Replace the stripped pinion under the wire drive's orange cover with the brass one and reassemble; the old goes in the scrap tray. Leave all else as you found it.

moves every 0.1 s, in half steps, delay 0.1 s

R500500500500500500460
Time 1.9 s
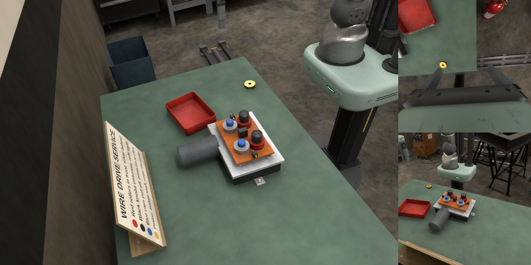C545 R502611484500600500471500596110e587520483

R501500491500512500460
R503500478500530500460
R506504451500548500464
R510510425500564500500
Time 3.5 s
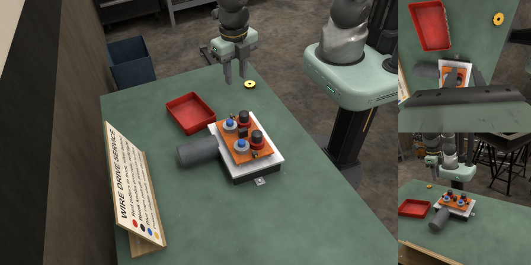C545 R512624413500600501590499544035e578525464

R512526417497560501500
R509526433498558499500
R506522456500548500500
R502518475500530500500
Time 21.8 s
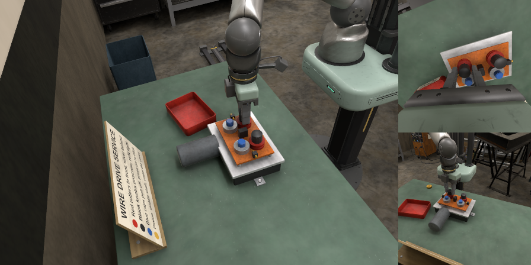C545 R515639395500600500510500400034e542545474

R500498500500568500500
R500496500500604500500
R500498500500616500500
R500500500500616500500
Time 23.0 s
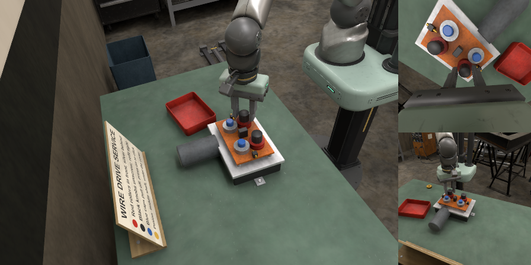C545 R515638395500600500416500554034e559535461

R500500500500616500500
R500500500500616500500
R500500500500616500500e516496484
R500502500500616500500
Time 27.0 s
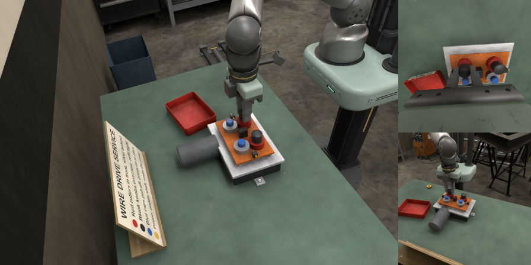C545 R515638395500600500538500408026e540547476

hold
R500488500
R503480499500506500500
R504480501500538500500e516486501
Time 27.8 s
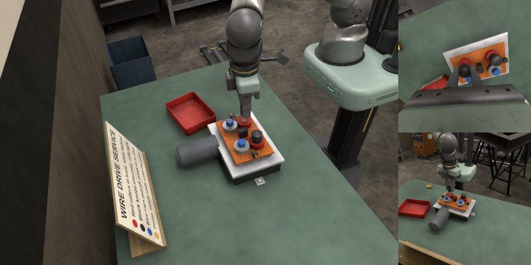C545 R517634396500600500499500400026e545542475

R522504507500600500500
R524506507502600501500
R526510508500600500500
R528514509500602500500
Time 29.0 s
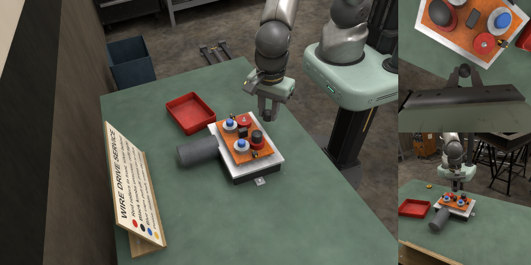C545 R533646400500600500427500568026e567530461

R508550503500570500500
R502544501500540500500
R502536501
R500522500
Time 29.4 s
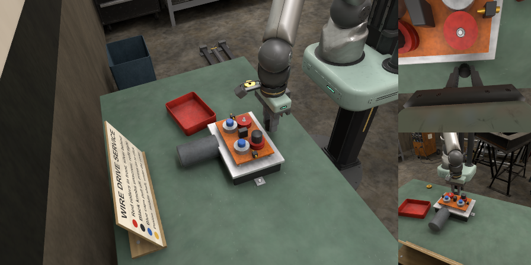C545 R534657401500600500470500595026e566533455

R500510500
R500506500
R500504500500500500511
R500502500
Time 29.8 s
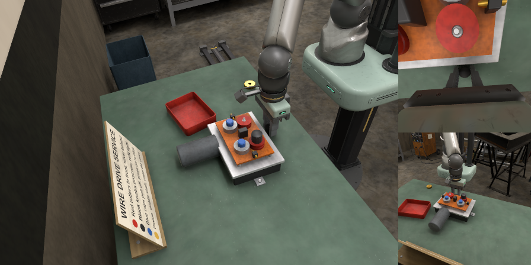C545 R534660401500600500470500595026e564534453

hold
hold
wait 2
R500476500
R498448499500504500497
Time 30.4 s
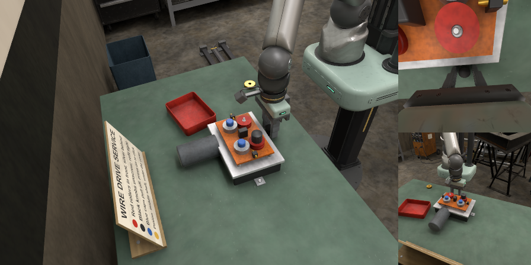C545 R534660401500600500470500595037e564534453

R496426492500528500500
R491416482500552500500
R485418466500570500500
R475424452500582500500
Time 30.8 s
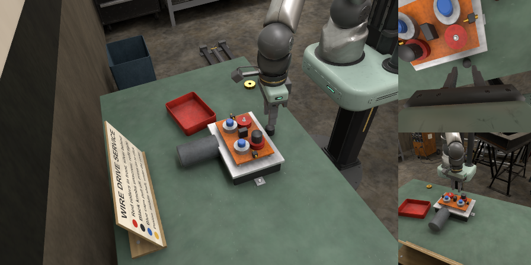C545 R533643398500600500497500600034e572529457

R468436440501588498500
R464448435500592500500e487516465
R464468435500594500500
R467486442500594500500
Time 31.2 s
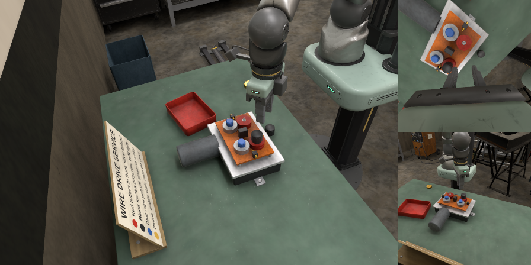C545 R526630385500600500561500580034e573530452

R476512453500586500500
R485530468500574500500
R491540484499544502500
R498538496499514502500
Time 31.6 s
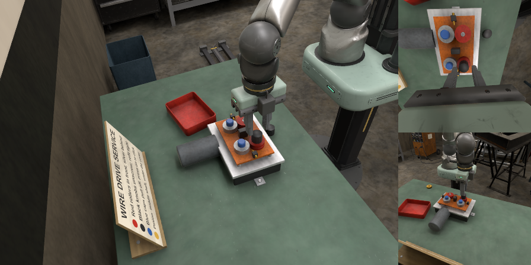C545 R521633376501600500595499532034e570536442

R501528503
R499516502
R500508500500500500500
R500506500500500500466
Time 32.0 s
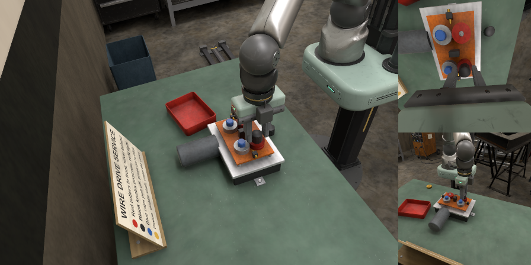C545 R521639376500600500596500529034e569537440

hold
hold
hold
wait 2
R500500500500450500500
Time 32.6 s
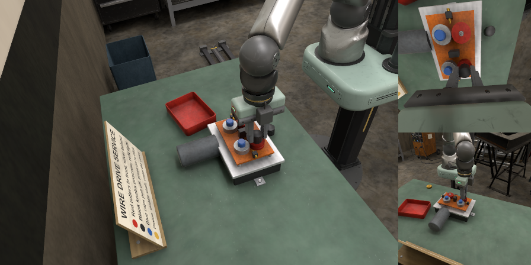C545 R521639376500600500596500529026e569538440

R500500500500400500500
R500500500500384500500
R500500500500382500500
R500500500500382500500e471506522
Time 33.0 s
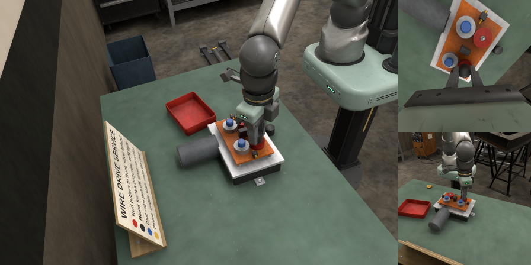C545 R521639376500600500554500584026e566538442

R500498500500382500500
R500498500500384500500
R500498500500384500500
R500498500500382500500
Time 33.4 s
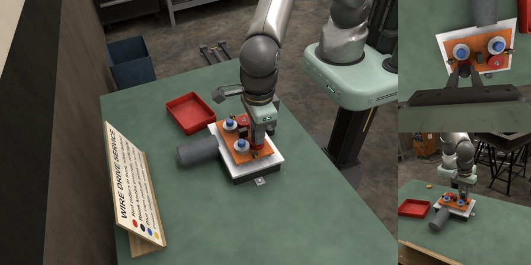C545 R521639376500600500469500595026e560539447

R500498500500382500500
R500498500500382500500e467514524
R500498500500384500500
R500498500500384500500
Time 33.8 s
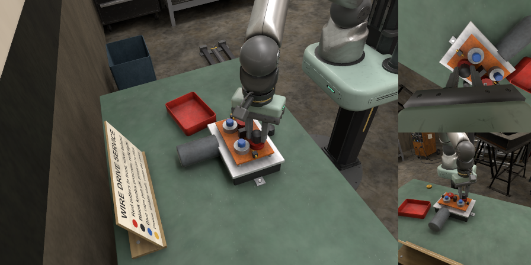C545 R521639376500600500406500535026e554542451

R500496500500382500500
R500496500498382499500
R500496500500384500500
R500496500500384500500e465524520
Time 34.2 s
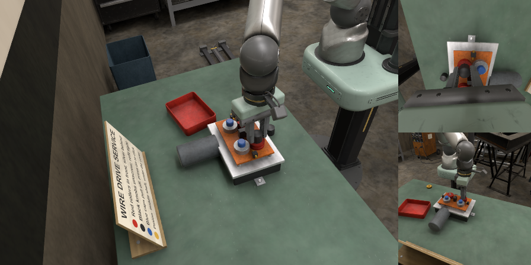C545 R521639376500600500414500449026e547545455

R500496500500384500500
R500496500500382500500
R500496500500382500500
R500496500500382500500
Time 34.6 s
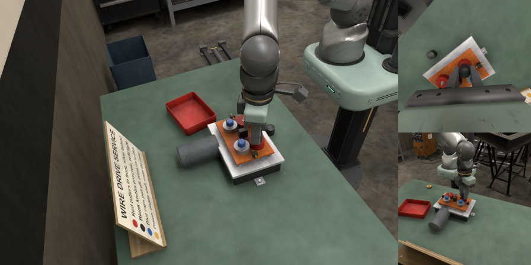C545 R521639376500600500485500401026e540551459

R500496500500392500500e470532516
R500494500500432500500
hold
hold
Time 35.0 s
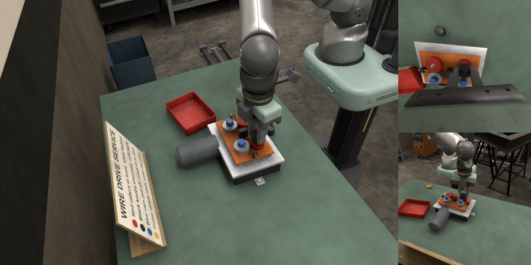C545 R521639376500600500547500412026e535556462

R500496500500500500500
R500500500
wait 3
R500500500500500500510
R500500500500500500508
hold
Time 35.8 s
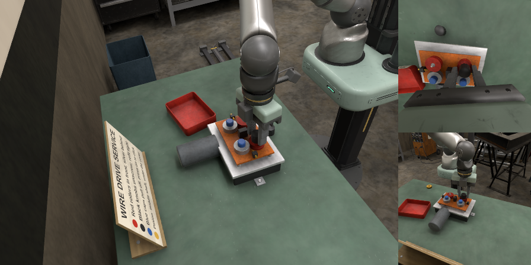C545 R521639376500600500547500412036e534557462

hold
R500500500500504500500
R502498501500540500500
R502496501500586500500
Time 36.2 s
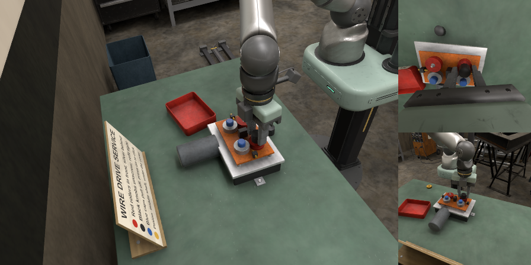C545 R521639376500600500542500409034e535556462

R500496500501610498500
R498500499500616500500e527474485
R500502500500618500500
R502500501500618500500
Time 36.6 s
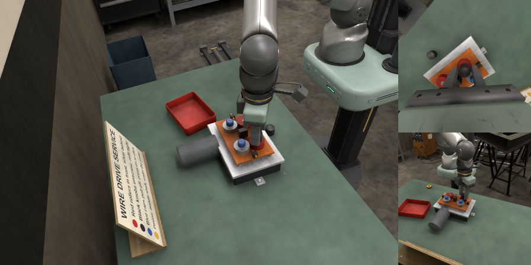C545 R521639376500600500462500408034e540551459

R500498500500616500500
R500500500500616500500
R500500500500618500500
R500500500500618500500e527486482
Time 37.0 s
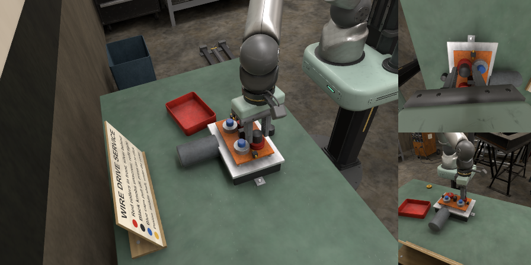C545 R521639376500600500404500471034e548545455

R500500500500618500500
R500502500501616498500
R501500498500616500500
R500500500500618500500
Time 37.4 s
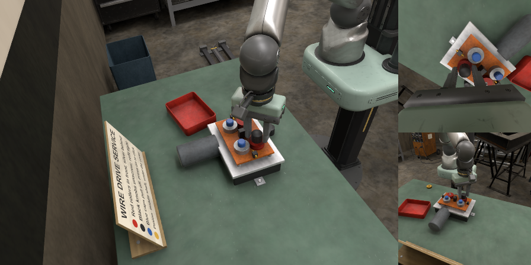C545 R521639376500600500418500557034e554542451

R499500502500616500500
R500500500500616500500
R500500500500618500500e521494483
R500500500500616500500
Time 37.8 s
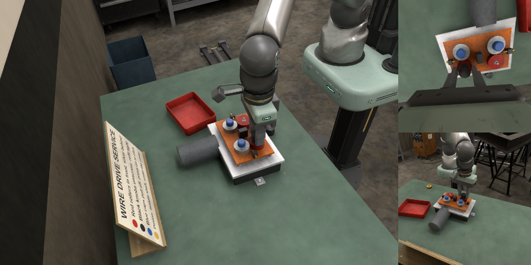C545 R521639376500600500492500600034e561539446

R500502500500616500500
R501500498500618500500
R500500500500618500500
R499500502500614500466
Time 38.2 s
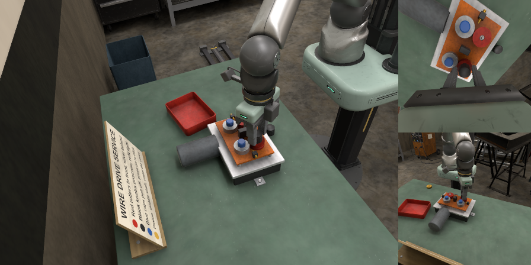C545 R521639376500600500573500568034e566538442

R500500500500576500500
R500500500500530500500
hold
R500500500500496500500
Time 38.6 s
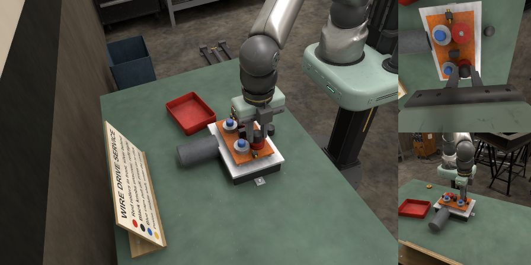C545 R521639376500600500596500529026e569538440

R500500500500458500500
R500500500500412500500
R500500500500388500500e471504522
R500500500500384500500
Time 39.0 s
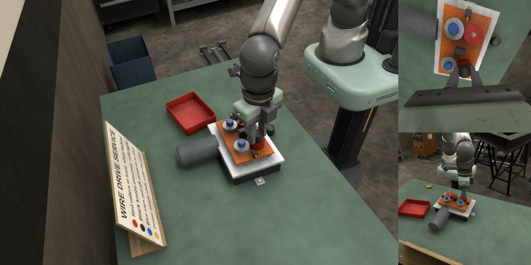C545 R521639376500600500574500567026e568538441

R500498500500384500500
R500498500500384500500
R500498500500382500500
R500498500500382500500
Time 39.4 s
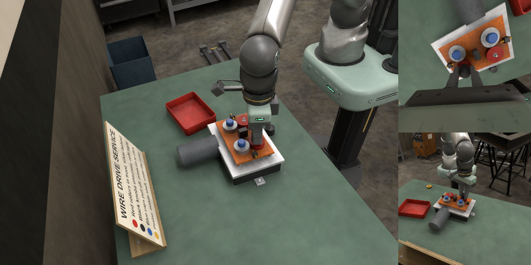C545 R521639376500600500495500600026e562539445

R500498500500384500500
R502498501500384500500e468512522
R502498501500382500500
R500498500500382500500
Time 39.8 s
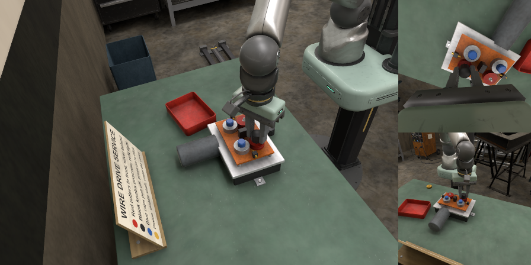C545 R521639376500600500419500559026e556541450

R500498500500384500500
R500496500500384500500
R500496500500384500500
R500496500500382500500e466522523
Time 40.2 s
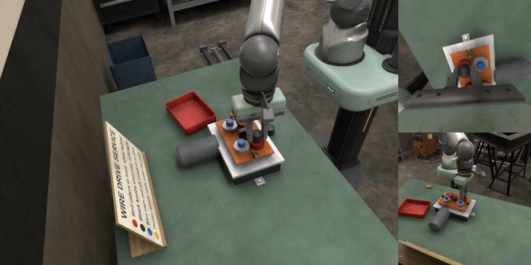C545 R521639376500600500403500474026e550544454

R500496500500382500500
R500496500500382500500
R500496500500384500500
R500496500500384500500
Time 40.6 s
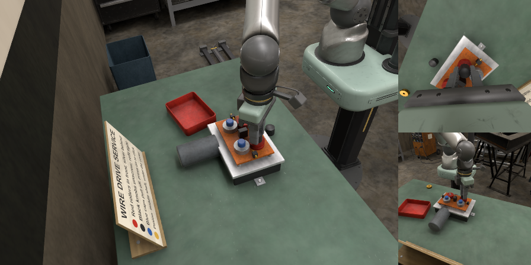C545 R521639376500600500460500408026e542549458

R500496500500384500500e466530518
R500494500500386500500
R500494500500422500500
R500494500500468500500
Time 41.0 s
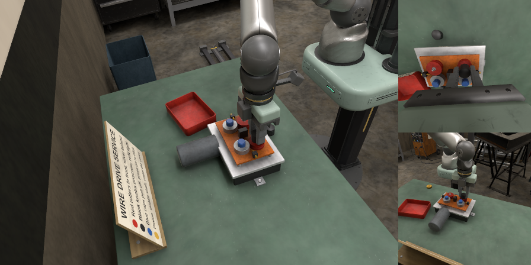C545 R521639376500600500541500409026e535555462

hold
hold
R500500500
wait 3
R500500500500500500510
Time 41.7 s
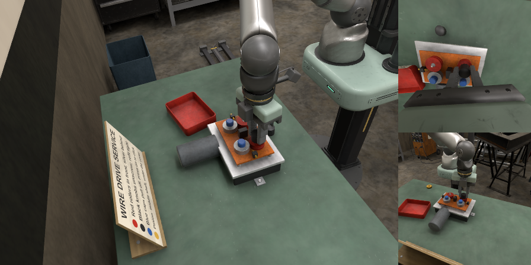C545 R521639376500600500547500412026e535556462

R500500500500500500508
hold
R500498500500532500500
R500496500500580500500
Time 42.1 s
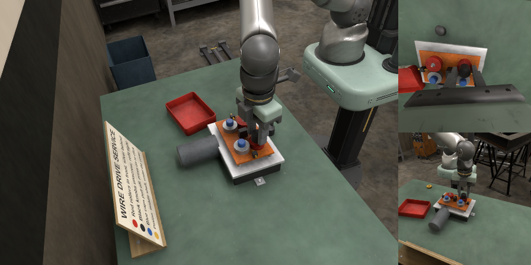C545 R521639376500600500544500410034e535556462

R502496501500608500500
R500500500500616500500
R500502500500616500500e527478485
R500500500500618500500
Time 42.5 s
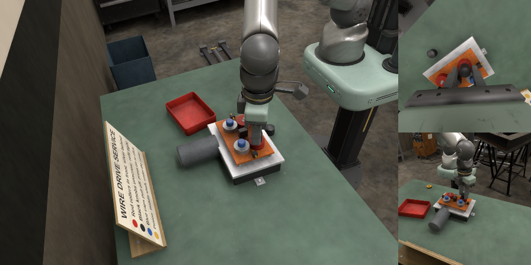C545 R521638376500600500466500406034e541550459

R500500500500618500500
R500500500500616500500
R500500500500616500500
R500500500500618500500
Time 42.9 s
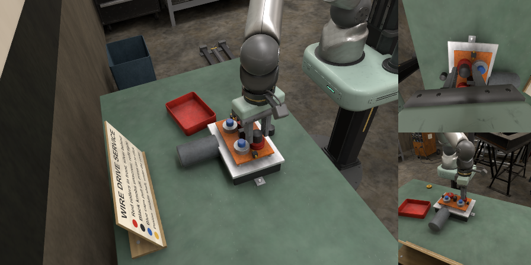C545 R521639376500600500406500467034e548545455

R500500500500618500500e524486482
R500500500501616498500
R500500500500616500500
R501500498500616500500
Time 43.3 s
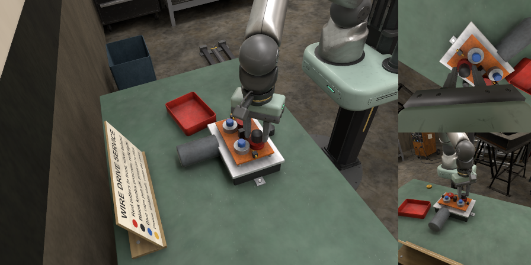C545 R521639376500600500415500553034e553542451

R502500501500618500500
R499500502500618500500
R500500500500616500500
R500500500500616500500
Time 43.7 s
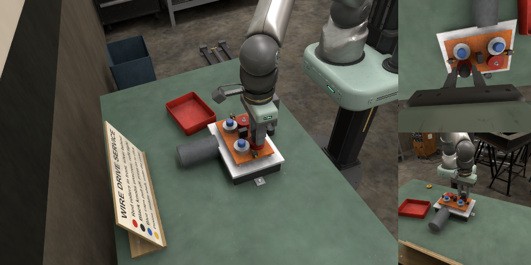C545 R521639376500600500488500599034e560539447

R500502500500618500500e520496485
R500502500500616500500
R500500500500616500500
R501500498500616500466
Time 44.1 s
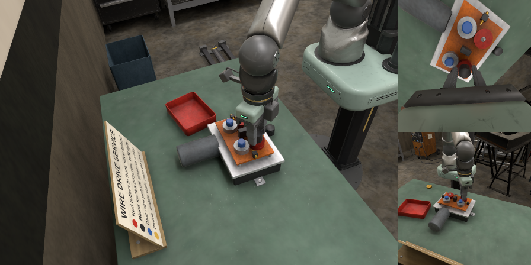C545 R521639376500600500570500572034e565538443

R500500500500586500500
R500500500500538500500
R500500500500478500500
R500500500500422500500
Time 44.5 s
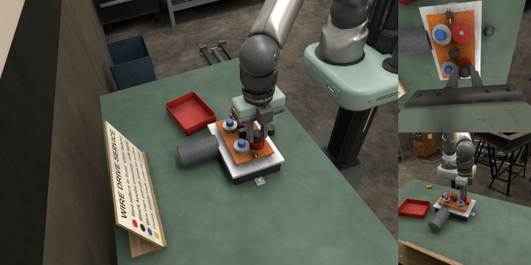C545 R521639376500600500595500532026e569538440

R499500502500392500500
R499500502500384500500
R500500500500382500500e471504522
R500498500500382500500
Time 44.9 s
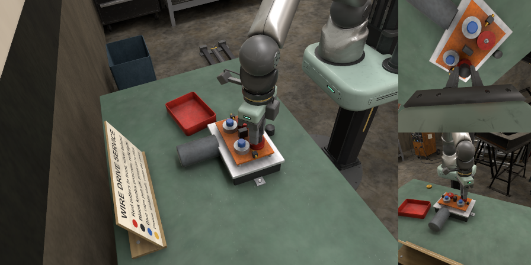C545 R521639376500600500543500590026e565538443

R500498500500384500500
R500498500500384500500
R500498500500382500500
R500498500500382500500
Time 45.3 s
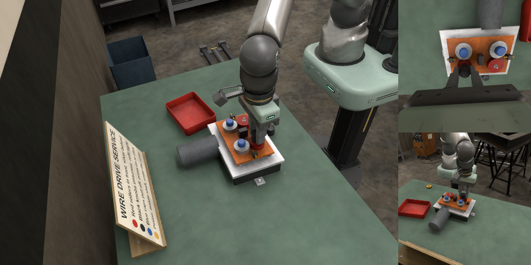C545 R521639376500600500457500590026e559539447

R500498500498382499500e467514524
R500498500498382499500
R500498500500384500500
R500496500500384500500
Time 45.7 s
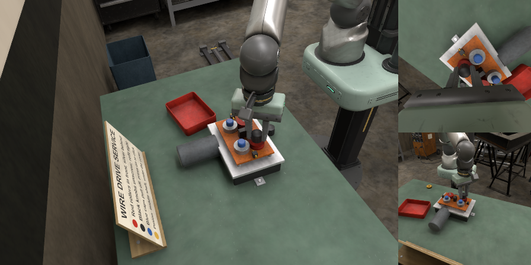C545 R521639376500600500403500522026e553542452

R500496500498382499500
R501496498498382499500e466522523
R501496498500384500500
R501496498500384500500
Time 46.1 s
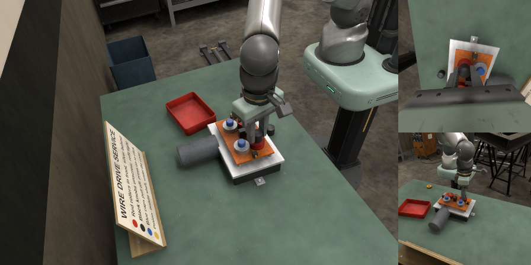C545 R521639376500600500421500439026e546546456

R500496500498382499500
R500496500500382500500e465530520
R502496501500384500500
R502496501501384498500
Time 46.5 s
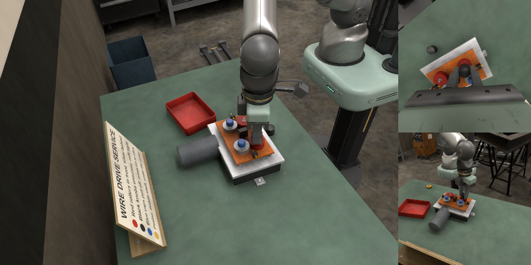C545 R521639376500600500498500400026e539551460

R502494501500414500500
R502494501500460500500
hold
hold
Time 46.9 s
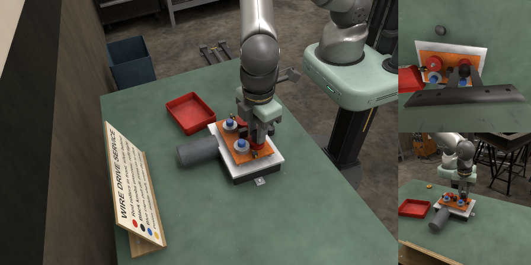C545 R521639376500600500547500412026e535556462

R500500500500500500500
hold
hold
hold
R502500501500500500510
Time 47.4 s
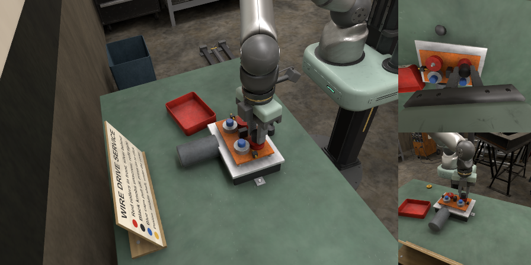C545 R521639376500600500547500412026e535556462

R500500500500500500508
hold
R500500500
R502500501500506500500
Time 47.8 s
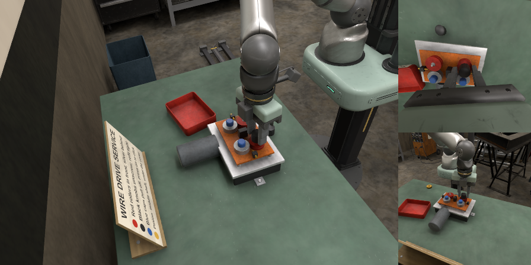C545 R521639376500600500547500412034e535556462

R502498501501546498500
R500496500501592498500
R500496500500612500500
R500498500500616500500e529472486
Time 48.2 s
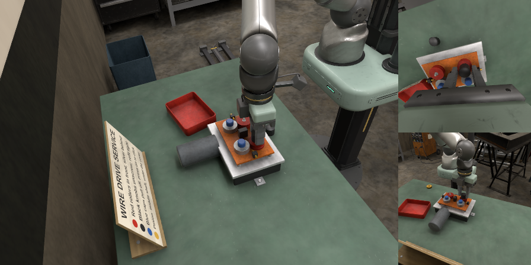C545 R521638376500600500503500400034e538553461

R500500500500618500500
R500502500500618500500
R500500500500616500500
R500500500500618500500e529482481
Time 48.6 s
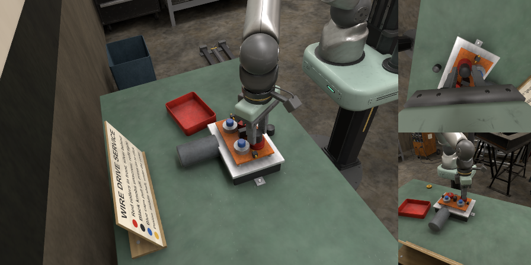C545 R521638376500600500424500435034e545547457

R500500500502616501500
R500500500500616500500
R500500500500618500500
R500500500500618500500
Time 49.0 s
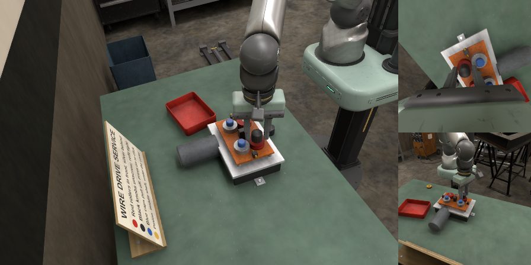C545 R521638376500600500402500518034e552543453

R501500498500616500500
R500500500500616500500e521492483
R499502502500618500500
R500502500500618500500
